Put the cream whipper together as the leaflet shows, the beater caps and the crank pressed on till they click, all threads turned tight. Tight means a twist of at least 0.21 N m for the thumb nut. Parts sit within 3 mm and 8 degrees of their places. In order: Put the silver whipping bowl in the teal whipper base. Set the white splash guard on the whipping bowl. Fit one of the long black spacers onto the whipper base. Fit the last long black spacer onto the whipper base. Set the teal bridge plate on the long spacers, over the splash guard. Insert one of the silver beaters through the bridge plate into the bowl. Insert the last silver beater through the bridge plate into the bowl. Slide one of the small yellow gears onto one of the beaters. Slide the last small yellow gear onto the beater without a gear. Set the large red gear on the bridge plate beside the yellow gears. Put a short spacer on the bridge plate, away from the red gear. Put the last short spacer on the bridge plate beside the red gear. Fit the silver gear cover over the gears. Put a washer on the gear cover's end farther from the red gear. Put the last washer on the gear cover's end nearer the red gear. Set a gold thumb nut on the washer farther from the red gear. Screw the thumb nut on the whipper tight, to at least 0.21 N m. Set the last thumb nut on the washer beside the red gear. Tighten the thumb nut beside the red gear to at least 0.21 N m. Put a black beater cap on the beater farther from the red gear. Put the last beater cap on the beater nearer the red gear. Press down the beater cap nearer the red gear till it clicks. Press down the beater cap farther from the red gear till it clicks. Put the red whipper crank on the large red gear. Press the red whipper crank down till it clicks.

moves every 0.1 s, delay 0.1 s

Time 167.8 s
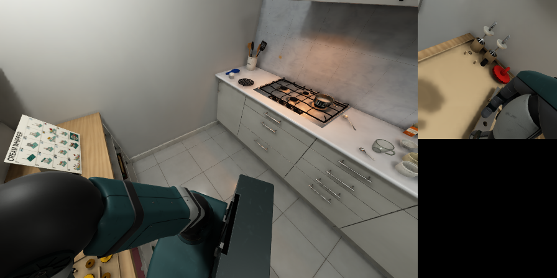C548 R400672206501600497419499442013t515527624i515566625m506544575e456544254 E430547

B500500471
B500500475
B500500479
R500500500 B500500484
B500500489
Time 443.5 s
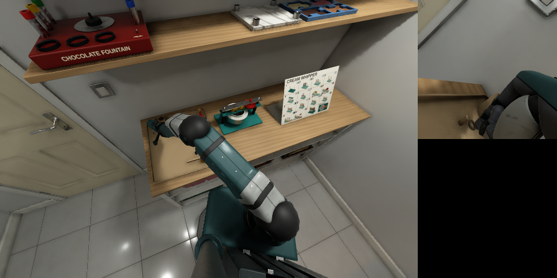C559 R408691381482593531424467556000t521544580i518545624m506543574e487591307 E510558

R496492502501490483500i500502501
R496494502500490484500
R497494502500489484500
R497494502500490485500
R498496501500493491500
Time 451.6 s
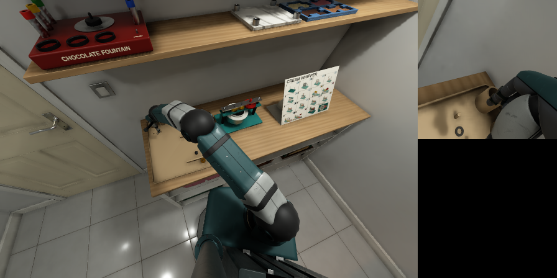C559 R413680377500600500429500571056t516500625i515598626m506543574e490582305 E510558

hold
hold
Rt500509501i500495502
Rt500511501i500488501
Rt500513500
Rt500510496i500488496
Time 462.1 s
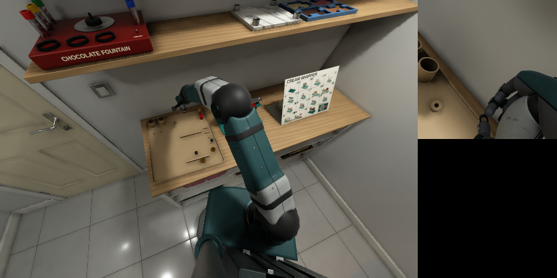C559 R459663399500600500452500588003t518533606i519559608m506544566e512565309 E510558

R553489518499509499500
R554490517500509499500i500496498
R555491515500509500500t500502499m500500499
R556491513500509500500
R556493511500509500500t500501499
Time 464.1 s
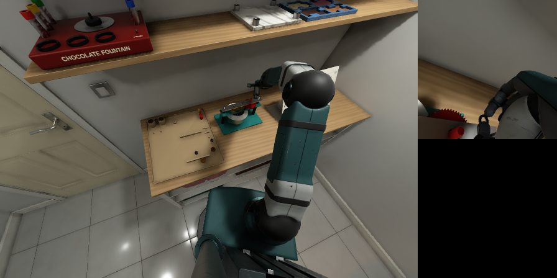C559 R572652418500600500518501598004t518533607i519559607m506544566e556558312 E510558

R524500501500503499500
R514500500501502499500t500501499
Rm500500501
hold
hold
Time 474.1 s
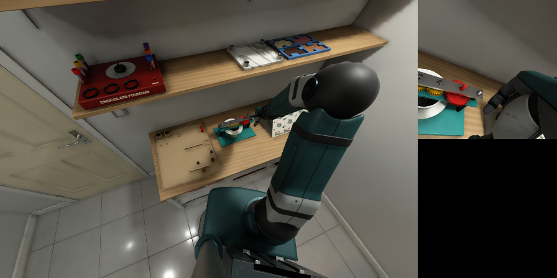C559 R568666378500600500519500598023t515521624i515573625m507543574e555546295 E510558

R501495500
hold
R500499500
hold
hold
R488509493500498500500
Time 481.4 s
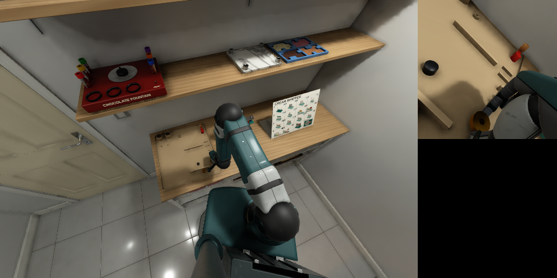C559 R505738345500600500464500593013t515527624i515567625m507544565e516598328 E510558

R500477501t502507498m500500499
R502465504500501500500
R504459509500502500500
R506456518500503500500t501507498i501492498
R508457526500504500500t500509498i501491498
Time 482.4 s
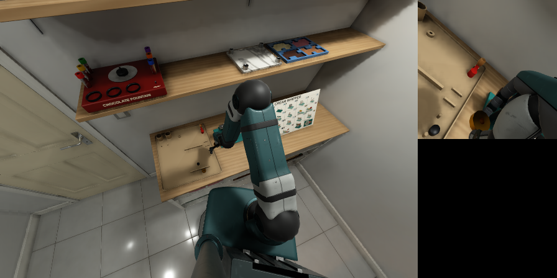C559 R511706365500600500475500597013t516528624i515567625m507545563e528568318 E510558

R516474543500505500500
R515475541500505500500
R514477538500504500500
R513481533500503500500
R511486528501502500500
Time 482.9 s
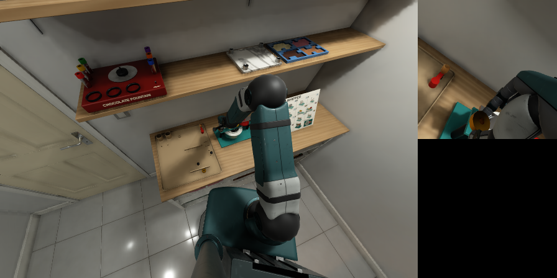C559 R519693387500600499484501599014t516528624i515567626m507545563e534564316 E510558

R508498520501502500500
R505508512
R503508506
hold
hold
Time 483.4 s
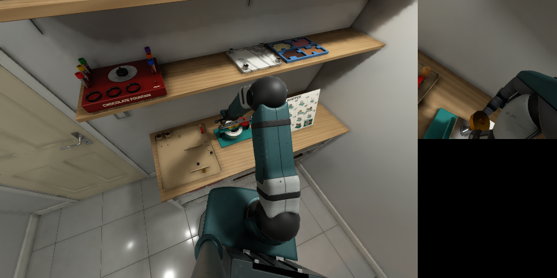C559 R522692397500600500487500599014t516528624i515567626m507545563e536567319 E510558

R500499499
hold
R500502500
R501504499
R501505499
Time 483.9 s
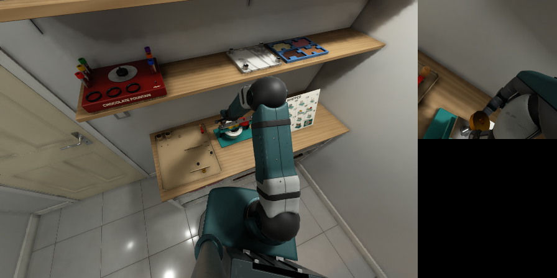C559 R522692397500600500487500599014t516528624i515567626m507545563e536567319 E510558

R501505499
R501505500
R500505500
R500506500
R500505500
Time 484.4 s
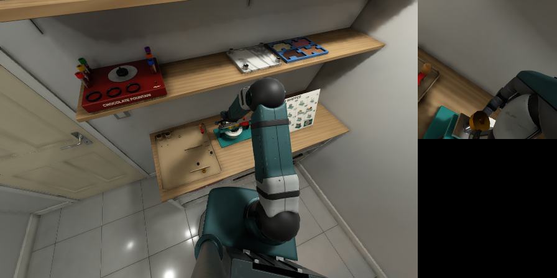C559 R522695397500600500487500599014t516528624i515567626m507545563e536569320 E510558

R500505500
R500505500
R500505500
R500505500
hold
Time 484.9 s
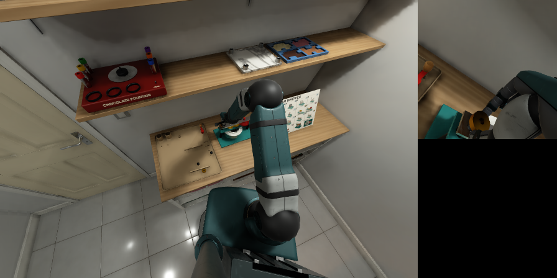C559 R522698397500600500487500599014t516528624i515567626m507545563e536571322 E510558

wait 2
Rt500512497i502489497m500499501
Rt501518494i503483494
Rt501519494i503482494
R500500500t501519494i503482494
Rm500501499
Rt501515496i502486496m500500501
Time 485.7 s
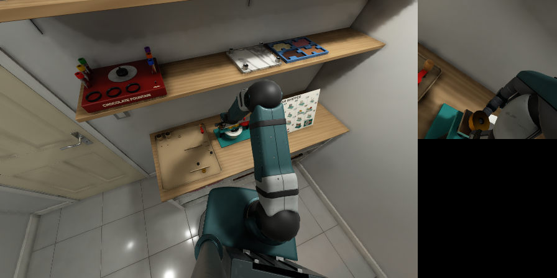C559 R522699397500600500487500599012t515529624i515566625m507544564e536571322 E510558

Rt500501499i500499499m500500502
Rt500495500i500505500m500499503
Rt496496500i504504500m500500503
Rt490500500i510500500
Rt485505500i514495500m500500502
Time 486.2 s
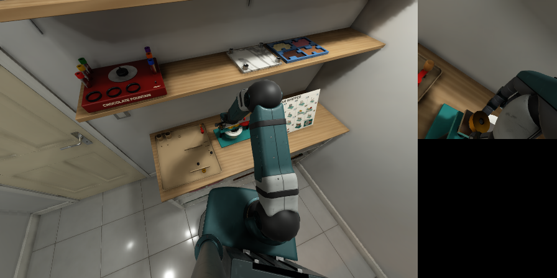C559 R522699397500600500487500599017t514525624i516569625m507544566e536571322 E510558

Rt486508500i513493500m500500502
Rt494509500i506492500
Rt504512499i497488498
Rt512515498i492484495m500500501
Rt515510499i492486495
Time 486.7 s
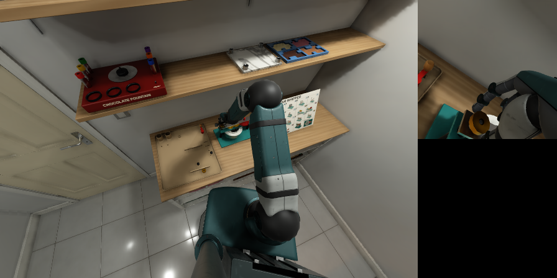C559 R522699397500600500487500599004t500535624i531562625m507544569e536571322 E510558

Rm500500501
Rt513509498i492486495
Rt513510497m500500501
Rt513511496i492486494
Rt514513496i493485494
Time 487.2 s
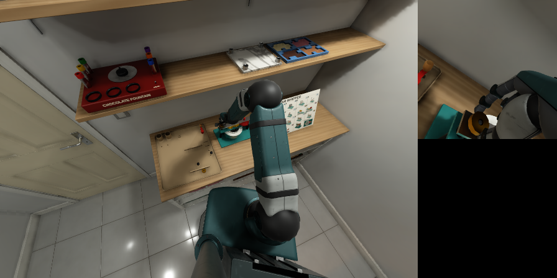C559 R522699397500600500487500599005t504533624i527563626m507544570e536571322 E510558

Rt514514495i494485494
Rt513516495i495484494
Rt512517494
Rt506499500i497500500
Rt504497500i499503500
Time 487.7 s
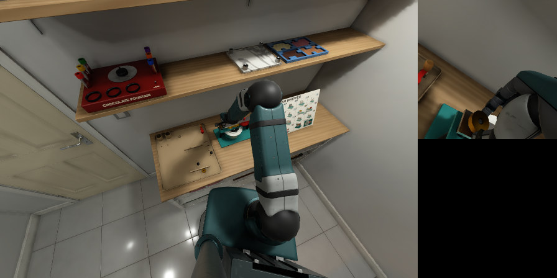C559 R522699397500600500487500599010t513529625i515565625m507544570e536572322 E510558

Rt503495500i499505500
Rt500496499i501503499
Rt493499499i508501499
Rt486503500i514497500
Rt484507500i516493500
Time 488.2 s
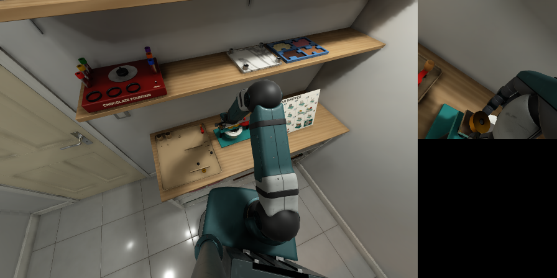C559 R522699397500600500487500599018t514524624i517570625m507544570e536571322 E510558

Rt489509500i510492500
Rt499511500i501489499
Rt509515499i493486497
Rt513516498i491483495
Rt513509499i492487495
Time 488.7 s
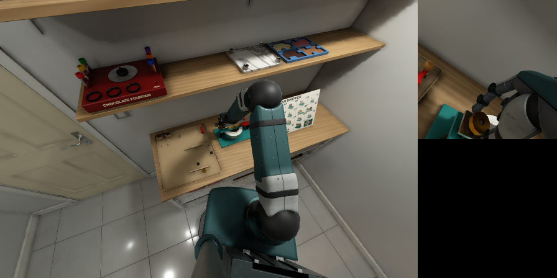C559 R522699397500600500487500599002t501536624i531561625m507544570e536571322 E510558

Rt513509498
Rt514509497i492487494
Rt513511496i492486494
Rt513513496i492486494
Rt513514495i493485494
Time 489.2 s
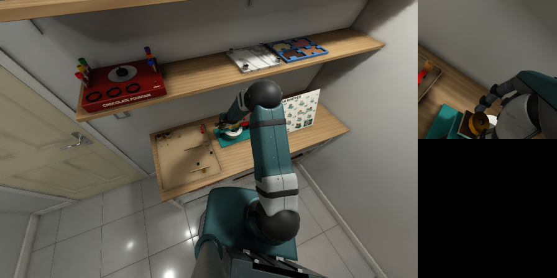C559 R522699397500600500487500599007t506532625i526563625m507544570e536571322 E510558

Rt512516494i494484494
Rt511517494
hold
Rt502499500i499501500
Rt500496499i499504500
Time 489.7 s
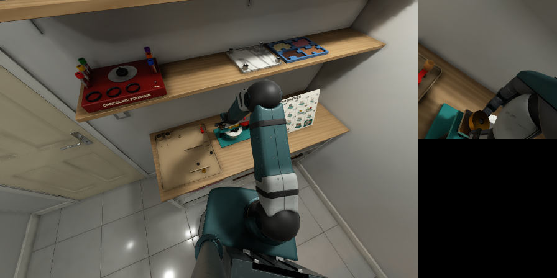C559 R522699396500600500487500599011t517528625i515565625m507544570e536572322 E510558

Ri499505500
Rt495498500i505503500
Rt488501500i512499500
R501500500t483505500i516494500
Rt485508500i513492500
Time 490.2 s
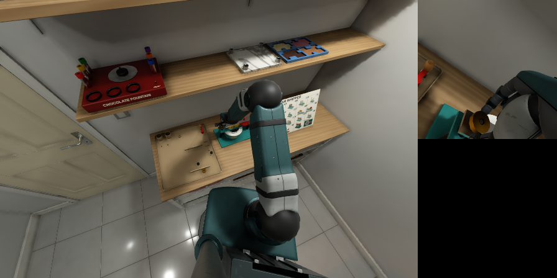C559 R522699397500600500487500599017t512525624i520570625m507544570e536571322 E510558

Rt495510500i505491499
Rt506514499i496487497
Rt512516498i491484495
Rt514509499i492486496
hold
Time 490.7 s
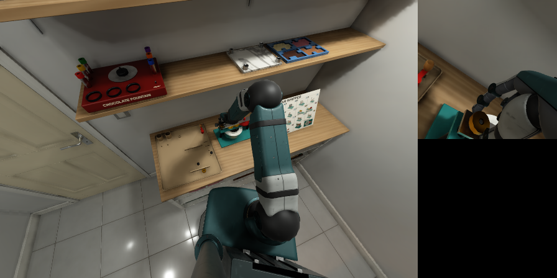C559 R522699397500600500487500599001t502536624i531561625m507544570e536571322 E510558

Rt513509498i492487495
Rt513510497i492486494
Rt514512496i492486494
Rt514514495i493485494
Rt513515494i493485493
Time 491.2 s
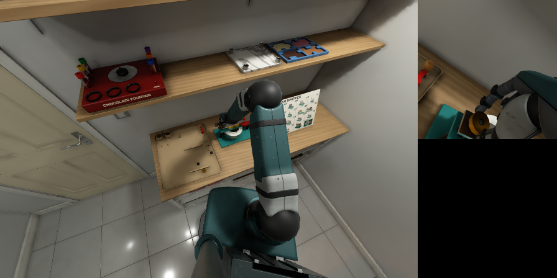C559 R522699397500600500487500599007t506531625i525563626m507544570e536571322 E510558

Rt512517494i494484494
Rt510518494
Rt504500500i498500500
Rt502497499i500503500
Rt501495500i499504500
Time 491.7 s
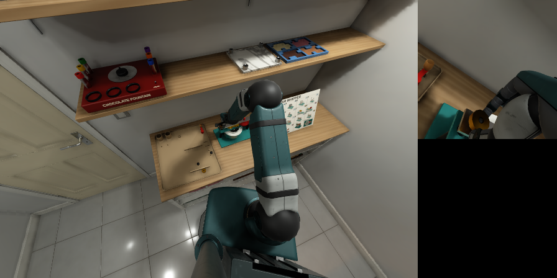C559 R522699396500600500487500599012t516529625i515566625m507544570e536572322 E510558

Rt498497500i502503500
Rt491500500i509501500
Rt485504500i515496500
Rt484508500i515493500
Rt491509499i508491499
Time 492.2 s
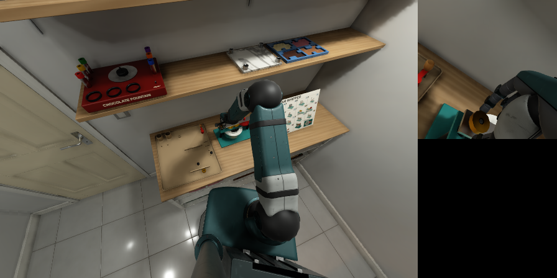C559 R522699396500600500487500599016t508525625i523569625m507544570e536571322 E510558

Rt501512499i499489498
Rt510515498i492485496
Rt512515498i491483495
Rt514509499i493486495
Ri493487495
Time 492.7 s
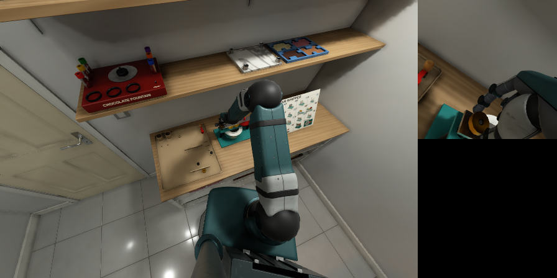C559 R522699397500600500487500599002t501536624i529561626m507544570e536571322 E510558

Rt514509497i492486494
Rt514510496i492486494
Rt514512495i493485493
Ri494484494
Rt513515495
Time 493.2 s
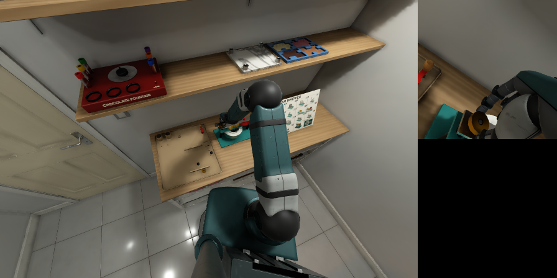C559 R522699397500600500487500599008t507531624i523564625m507544570e536572322 E510558

Ri497483495
Rt510517494
Rt504497500i498502500
Rt503495500i500505500
Rt500495500
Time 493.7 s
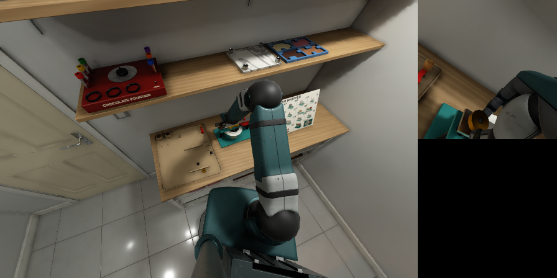C559 R523699397500600500487500599011t515529624i515566626m507544570e536572322 E510558

Rt494498500i506502500
R500500500t486502500i512498500
Rt483506500i515494500
Rt488508499i512492499
Rt498511499i504490498
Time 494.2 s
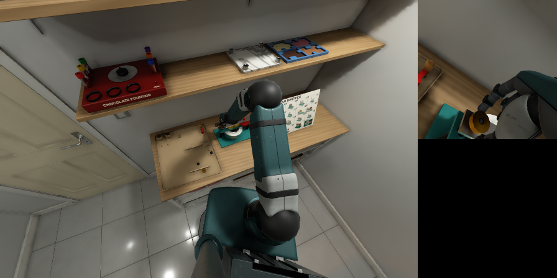C559 R522699396500600500487500599015t504526625i526568626m507544570e536572322 E510558

Rt507514499i495486497
Rt512516498i491483495
Rt513509499i492486496
Rt513509499i492487495
Rt514509498
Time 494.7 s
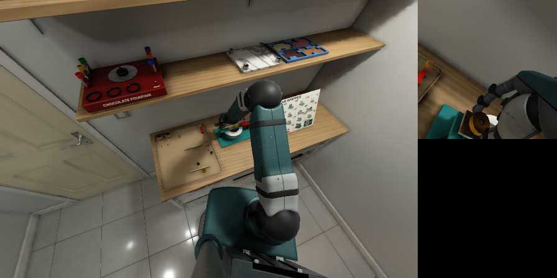C559 R522699397500600500487500599002t502536624i530561625m507544570e536571322 E510558

Rt513511497i492486494
Rt513512495i492485493
Rt513514495
Rt512515494i494484494
Rt511517494i496483494
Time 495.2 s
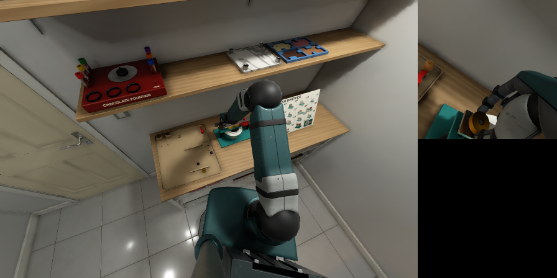C559 R522699397500600500487500599010t510530625i522565625m507544570e536572322 E510558

hold
Rt503499500i498501500
Rt500496499i499504500
Rt500496500i500505500
Rt495497500i503503500
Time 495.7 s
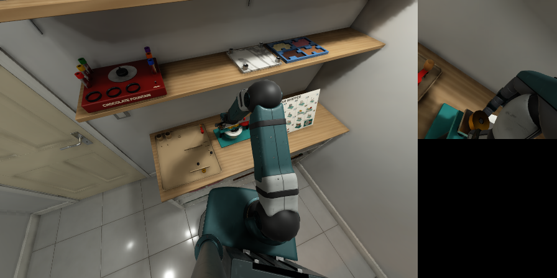C559 R522699396500600500487500599014t517527624i515567625m507544570e536572322 E510558

Rt489500500i510500500
Rt484505500i515495500
Rt485508500i514492500
Rt493510499i507491499
Rt504513499i498488498
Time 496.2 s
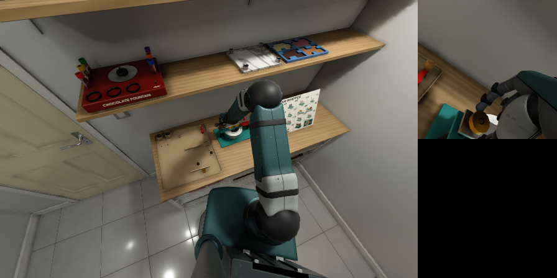C559 R522699396500600500487500599012t501528625i530566625m507544570e536572322 E510558

Rt511516498i492484496
Rt514510499i492486496
Rt513509499
Rt513509498i492487495
Rt513510497i492487494
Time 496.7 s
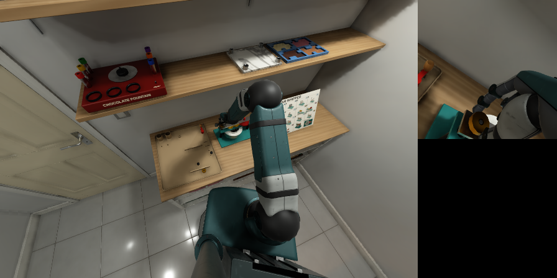C559 R522699397500600500487500599003t503535625i530561626m507544570e536571322 E510558

Rt514512496i492486494
Rt514513495i493486493
Rt514515495i494485494
Ri495484494
Rt511518494
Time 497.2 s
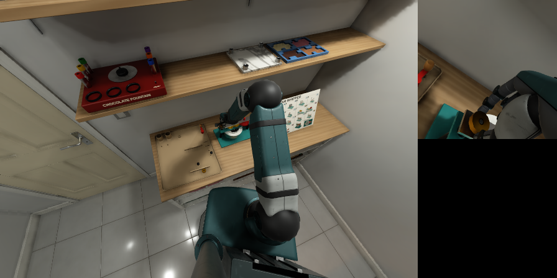C559 R522699396500600500487500599011t510529625i521565625m507544570e536572322 E510558

Rt505500500i496500500
Rt503497499i498502500
Rt502496500i499504500
Rt499497499i501503499
Rt492499500i507501500
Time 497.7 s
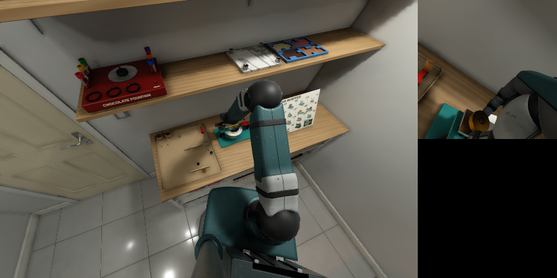C559 R522699396500600500487500599016t516526624i515568625m507544570e536572322 E510558

Rt485503500i513497500
Rt483507500i515493500
Rt489509500i510492500
Rt500511499i501490498
Rt510515498i494486496
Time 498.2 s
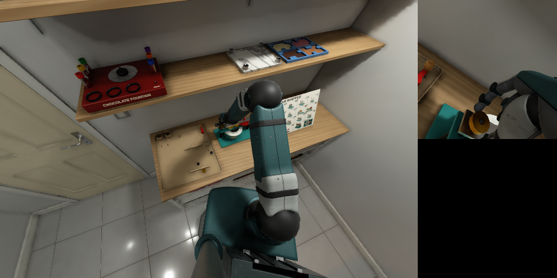C559 R522699396500600500487500599010t499530625i531564625m507544570e536572322 E510558

Rt513516497i491483494
Rt513509499i492486496
Rt513508499
Rt514509498i493486495
Rt514511497i493486494
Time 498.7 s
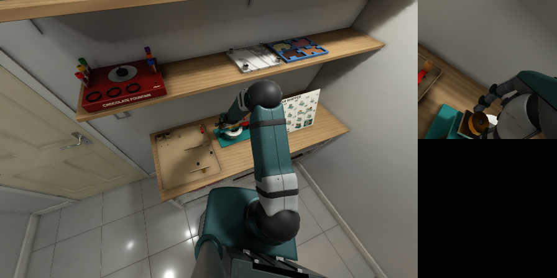C559 R522699397500600500487500599004t503535624i528562626m507544570e536572322 E510558

Rt514512496i492485494
Rt514513495
Rt513515495i494484494
Rt512516494
hold
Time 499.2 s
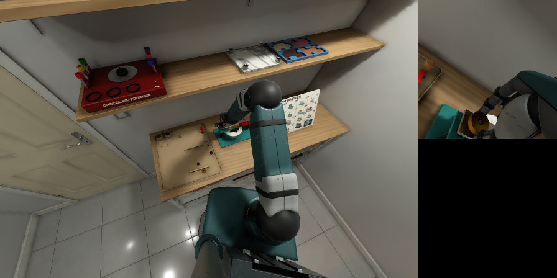C559 R522699397500600500487500599010t510530625i519565626m507544570e536572322 E510558

Rt504498500i498502500
Rt503495500i499505500
Rt502495500
Rt496497500i505502500
Rt488501500i512499500
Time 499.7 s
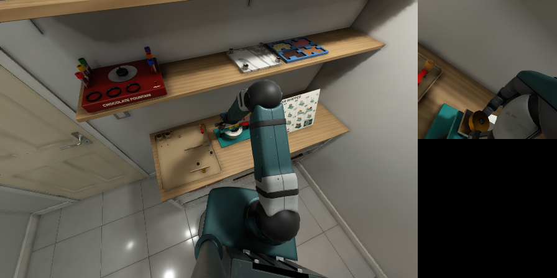C559 R522699396500600500487500599017t517525624i514569625m507544570e536572322 E510558

Rt483506500i515494500
Rt486508499i513493499
Rt495510500i505491499
Rt506513499i497487497
Rt512516498i491483495
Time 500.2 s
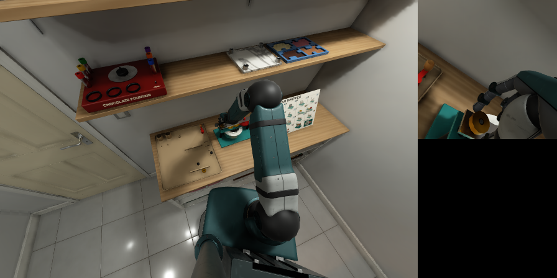C559 R522699397500600500487500599008t499531624i532563625m507544570e536572322 E510558

Rt514510499i492486496
Ri492487496
Rt513509498i492486495
Rt513511497i492486494
Rt513512495i492485493
